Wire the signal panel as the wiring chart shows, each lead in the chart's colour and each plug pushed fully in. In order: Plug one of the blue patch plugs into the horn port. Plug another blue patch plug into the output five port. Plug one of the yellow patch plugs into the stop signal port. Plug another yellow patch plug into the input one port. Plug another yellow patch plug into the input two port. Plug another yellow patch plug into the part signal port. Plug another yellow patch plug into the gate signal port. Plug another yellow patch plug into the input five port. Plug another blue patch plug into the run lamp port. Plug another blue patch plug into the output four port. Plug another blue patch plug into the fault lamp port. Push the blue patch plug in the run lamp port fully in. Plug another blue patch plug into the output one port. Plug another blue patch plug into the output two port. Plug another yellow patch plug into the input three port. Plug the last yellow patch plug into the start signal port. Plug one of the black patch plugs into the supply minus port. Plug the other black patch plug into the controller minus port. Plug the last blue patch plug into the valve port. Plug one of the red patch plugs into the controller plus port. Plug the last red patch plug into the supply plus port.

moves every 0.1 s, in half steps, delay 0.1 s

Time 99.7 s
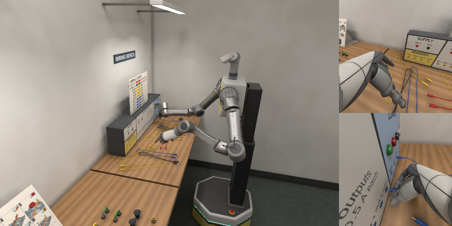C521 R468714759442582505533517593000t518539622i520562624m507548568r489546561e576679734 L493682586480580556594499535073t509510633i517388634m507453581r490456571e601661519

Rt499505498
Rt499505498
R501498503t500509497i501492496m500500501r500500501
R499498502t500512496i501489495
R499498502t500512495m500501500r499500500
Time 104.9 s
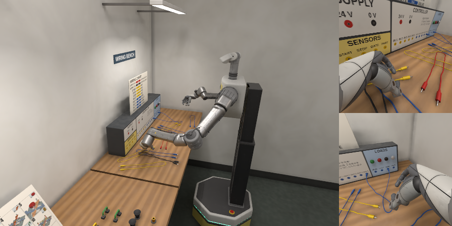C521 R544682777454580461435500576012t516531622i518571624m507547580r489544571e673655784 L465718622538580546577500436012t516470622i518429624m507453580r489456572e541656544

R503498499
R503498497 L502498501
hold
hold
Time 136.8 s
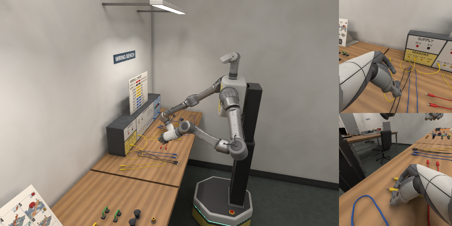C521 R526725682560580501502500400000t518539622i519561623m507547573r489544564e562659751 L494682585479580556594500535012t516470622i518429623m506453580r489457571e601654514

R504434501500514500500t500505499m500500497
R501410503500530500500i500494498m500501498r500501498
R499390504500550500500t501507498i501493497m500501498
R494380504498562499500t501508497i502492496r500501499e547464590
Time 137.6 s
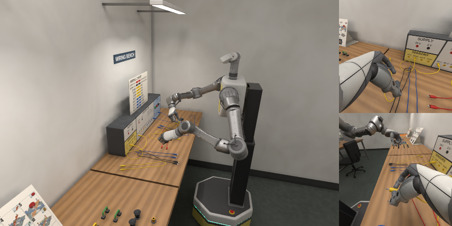C521 R522683681551578464441500419000t518539622i520561623m507549568r489547560e576646780 L494682585479580557594500535012t516470622i518429623m506453580r489457571e601654514

R465398496476558478500t501511496
R465400497471558481500t501511496
R463402497470558482500
R465400496467556486500
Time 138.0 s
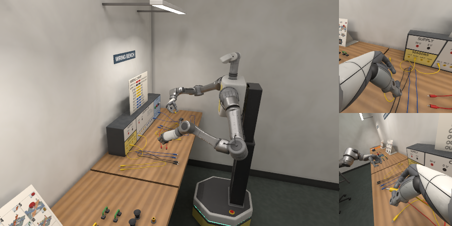C521 R513660679538562431412500452000t518539622i519561623m507549568r489547560e582644785 L494682585479580557594500535012t516470622i518429623m506453580r489457571e601654514

R468398494466554489500
R470394493469538493500
R472388494472516494500
R476384495476504495500
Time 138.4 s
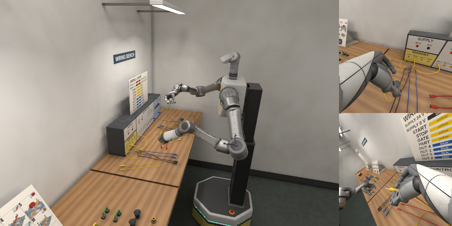C521 R505636676517542411402500482000t518539622i519561623m507549568r489547560e582646784 L494682585479580556594500535012t516470622i518429623m506453580r489457571e601654514

R484382498480500497500
R492380499480500497500
R500378500480500497500
R502378501484500498500
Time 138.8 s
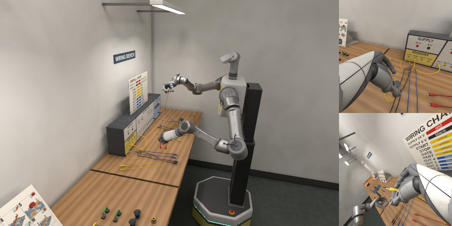C521 R501610676518527405402501482000t518539622i519561623m507549568r489547560e574637783 L494682585479580556594500535012t516470622i518429623m506453580r489457571e601654514

R502380501487500500500t501511496i502489495
R502378501489500500500t501511496
R504378501492500499500t501511496
R504378501492500499500t501511496
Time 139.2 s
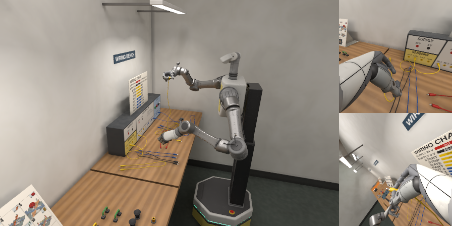C521 R501579675518517403402500482000t518539622i519561623m507549568r489547560e567624782 L494682585479580556594500535012t516470622i518429623m506453580r489457571e601654514

R503378503492502499500t501511496
R506378502492508499500t501511496
R506380502492516499500t501510497i502490495
R507386503494534500500t501508497i502491495
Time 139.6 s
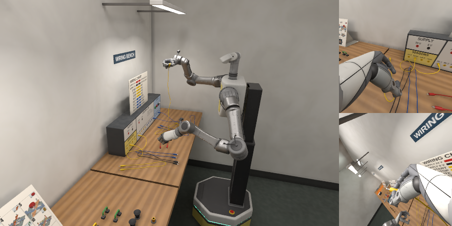C521 R501556675514512402401500485000t518539622i519561623m507549568r489547560e561608780 L494682585479580556594500535012t516470622i518429623m506453580r489457571e601654514

R510392502494552500500t501509497
R513400500492552504500t501510497i502490495
R511412500492540504500t501511496i502489494
R504432500493522502500t501511496
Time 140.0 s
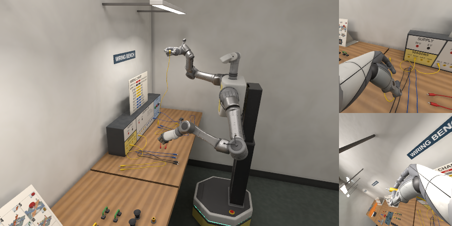C521 R501533676481508402402500519000t518539622i520561623m507549568r489547560e558592777 L494682585479580556594500535012t516470622i518429623m506453580r489457571e601654514

R502450501t501511496
R501470503497502501500t501510496i501490495
Rt500506498i500494497
R506496502t500504499i500496498
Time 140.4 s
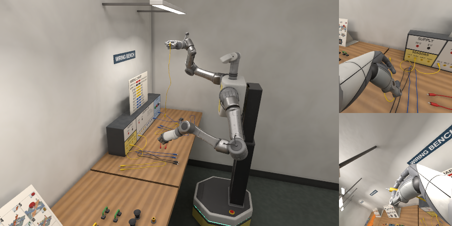C521 R501523675475505403403500525000t518539622i519561623m507549568r489547560e557587775 L494682585479580556594500535012t516470622i518429623m506453580r489457571e601654514

Rt500504499r500500501
Ri501495498
Rm500500501
hold
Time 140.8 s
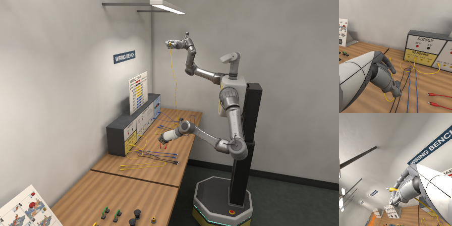C521 R501523675475505403403500525001t518539622i519562624m507549568r489547561e557587775 L494682585479580556594500535012t516470622i518429623m506453580r489457571e601654514

hold
hold
hold
hold
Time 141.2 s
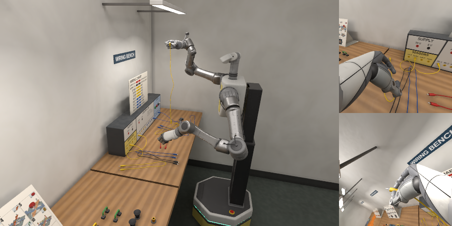C521 R501523675475505403403500525001t518539622i519562624m507549569r489547561e557587775 L494682585479580556594500535012t516470622i518429623m506453580r489457571e601654514

hold
hold
hold
hold
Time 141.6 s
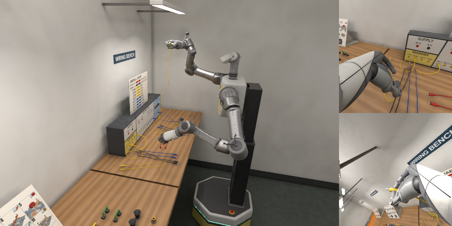C521 R501523675475505403403500525001t518539622i519562624m507549569r489547561e557587775 L494682585479580556594500535012t516470622i518429623m506453580r489457571e601654514

hold
hold
hold
hold
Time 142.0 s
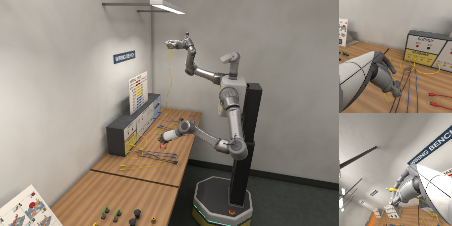C521 R501523675475505403403500525001t518539622i519562624m507549569r489547561e557587775 L494682585479580556594500535012t516470622i518429623m506453580r489457571e601654514

hold
B501506509
B502518525
B503531541
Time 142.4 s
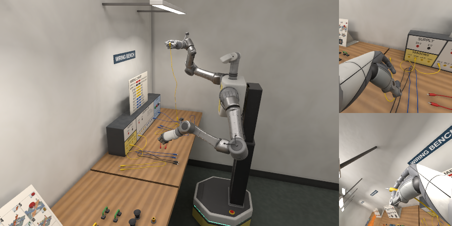C521 R500523673477504403403500523001t518539622i519562624m507549569r489547561e551587769 L495681582478580555593500537012t516470622i518429623m506453580r489457571e605654510

R496500477503500499500 B504540553
B504544560
B504543559
B504537551
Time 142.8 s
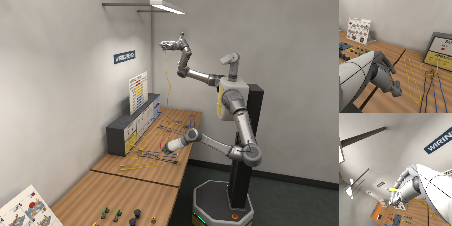C521 R491524624495506400400500505001t518539622i519562624m507549569r489547561e526587735 L504683535468580551585500553012t516470622i518429623m506453580r489457571e624654489

B503526537
B501513519
hold
hold
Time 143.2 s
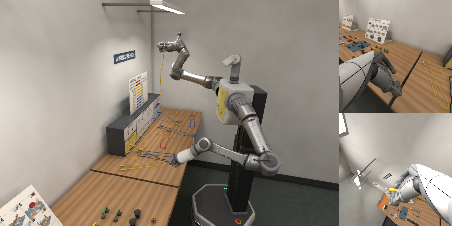C521 R492523608502506400400500498001t518539622i519562624m507549569r489547561e519587721 L510682520464580549581500559012t516470622i518429623m506453580r489457571e632655482

hold
hold
hold
hold
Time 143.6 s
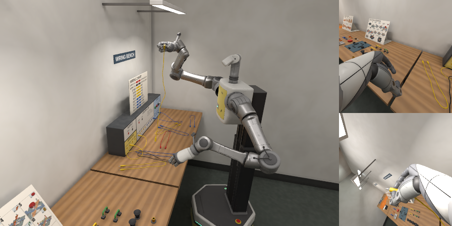C521 R491523609502505400400500498001t518539622i519562624m507549569r489547561e518587720 L510682521464580549581500559012t516470622i518429623m506453580r489457571e632654482

hold
hold
hold
hold
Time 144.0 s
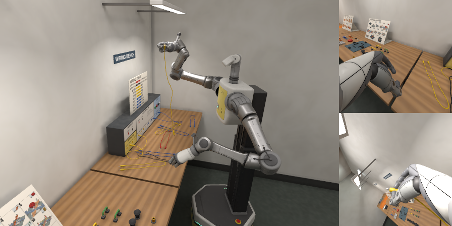C521 R492523610502505400400500498001t518539622i519562624m507549569r489547561e518587721 L510682521464580549581500559012t516470622i518429623m506453580r489457571e632654482

R513498552
R521498604
R526498629500504500500t500506498i501493497
R526498629501506498500t500507497i501492496
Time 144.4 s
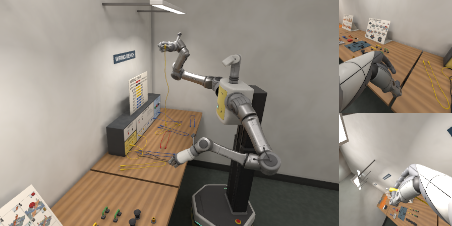C521 R494523623502505400400500498001t518539622i519562624m507549569r489547561e526589735 L510682521464580549581500559012t516470622i518429623m506453580r489457571e632654482

R525498622501508498500t501508497i502491496m500500499
R524498618501510496500t501509497i502490495r500500499
R524500618501512496500t501510497i502489495
R525498621501512496500t501511496i502489494
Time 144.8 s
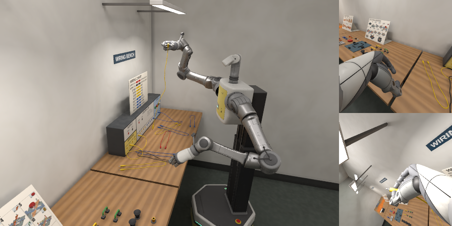C521 R499523650494505400400503506000t518539622i519561623m507549568r489547560e543592754 L510682521464580549581500559012t516470622i518429623m506453580r489457571e632654482

R525498622501512496500t501511496
R525498622501512498500t501511496
R525498622501512498500
R525500621501510496500
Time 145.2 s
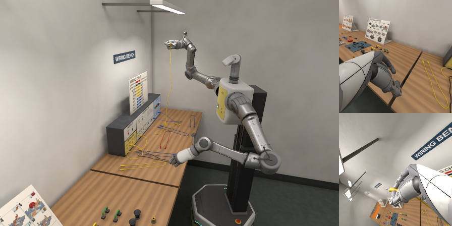C521 R503523677485505401401505515000t518539622i520561623m507549568r489547560e562596767 L510682521464580549581500559012t516470622i518429623m506453580r489457571e632654482

R524500618501510496500e550530525
R524498618501512496500e533526514
R524498620501512496500
R524498618501512496500
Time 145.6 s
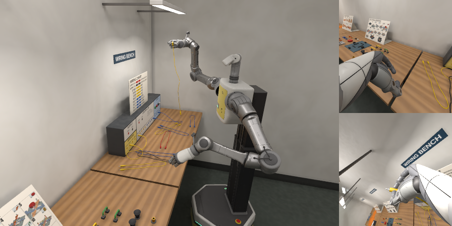C521 R508524707476505403403508525000t518539622i520561623m507549568r489547560e571603771 L510682521464580549581500559012t516470622i518429623m506453580r489457571e632655482

R524496618501512496500
R526500619501512496500
R526500619501512496500
R524498620500512496500
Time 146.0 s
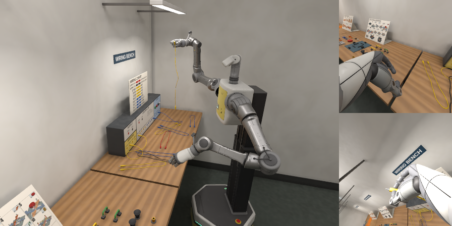C521 R512524730468506405406510532000t518539622i520561623m507549568r489547560e577605773 L510682521464580549581500559012t516470622i518429623m506453580r489457571e632655482

R524498620500512496500
R524498618501512498500
R525498616501512498500
R524500618500514496500
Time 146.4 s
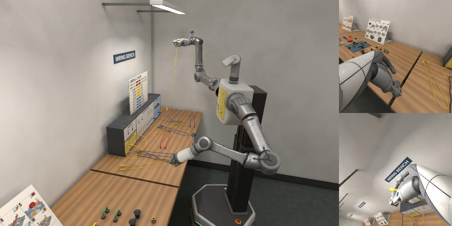C521 R517524756460506408409512540000t518539622i520561623m507549568r489547560e581603774 L510682521464580549581500559012t516470622i518429623m506453580r489457571e632655482

R525508616500514496500
R526520614501512496500
R522542602502512494500
R517566585502512494500
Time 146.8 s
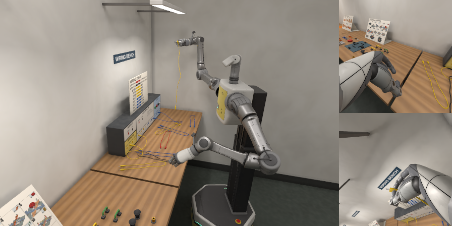C521 R522529784452507413414515549000t518539622i520561623m507549568r489547560e585600775 L510682521464580549581500559012t516470622i518429623m506453580r489457571e632655482

R511584555505512493500e511554504 Le497500501
R507594526505510493500e518574503
R505602508505506493500e525590496
R504606500505502493500e534586496
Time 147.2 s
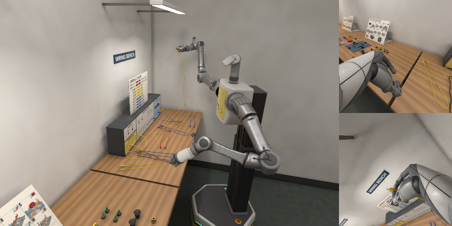C521 R523550793446512417419517556000t518539622i520561623m507549568r489547560e589615775 L510682521464580548581500559012t516470622i518429623m506453580r489457571e632654482

R503588497505500493500e528568493
R503562497
R499536491503498497500
R497514486t502508498i501493497
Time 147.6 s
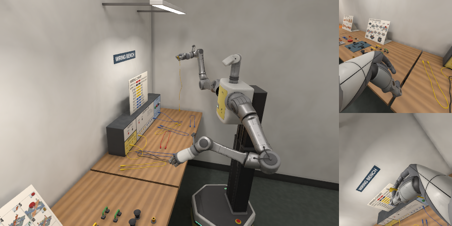C521 R523565792446515417419518556000t518539622i520561623m507549568r489547560e593627774 L510682521464580548581500559012t516470622i518429623m506453580r489457571e632654482

Rt502505499i500496498
R502498494
Rm500500501r500500501
Rt502505498
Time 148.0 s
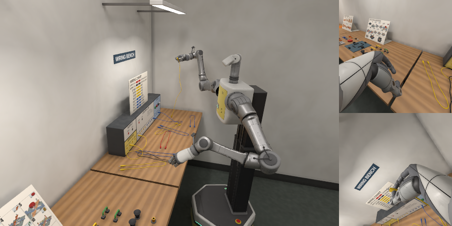C521 R522566791446516417419518556000t518539622i519562624m507549568r489547560e592628774 L510682521464580548581500559012t516470622i518429623m506453580r489457571e632654482

hold
hold
hold
R503496493
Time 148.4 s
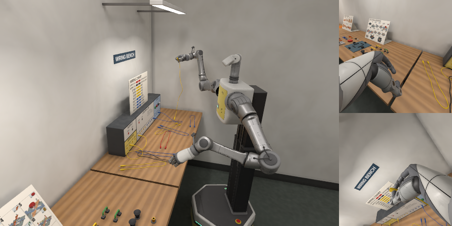C521 R522566791446516417419518556000t518539622i519562624m507549569r489547561e592627774 L510682521464580548581500559012t516470622i518429623m506453580r489457571e632654482

hold
hold
hold
hold
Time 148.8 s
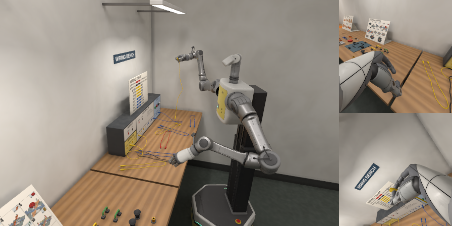C521 R522566791446516417419518556000t518539622i519562624m507549569r489547561e592628773 L510682521464580548581500559012t516470622i518429623m506453580r489457571e632654482

hold
hold
R501498492
R491500473
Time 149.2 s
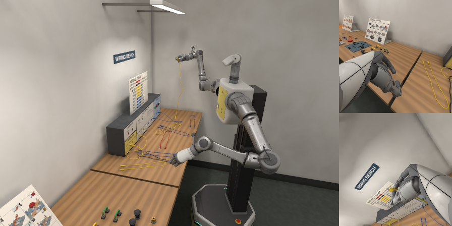C521 R522566790446516417419518556000t518539622i519562624m507549569r489547561e592628773 L510682521464580548581500559012t516470622i518429623m506453580r489457571e632654482

R478502451501500498500
R466504430499500497500
R458508414499500497500
R453522403499500497500t502505499i501493497
